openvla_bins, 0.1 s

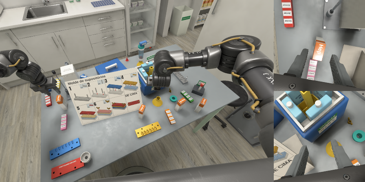R 111 -43 738, 4 4 100, 100 7 -4, 48. L -512 12 757, -3 50 86, 97 -21 15, 47. Base. Head -6 52. Camera 771, 0 -61 -79

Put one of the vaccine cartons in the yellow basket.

122 143 119 124 134 137 111 127 128 129 128 128 128 108 128 128 128 128 128
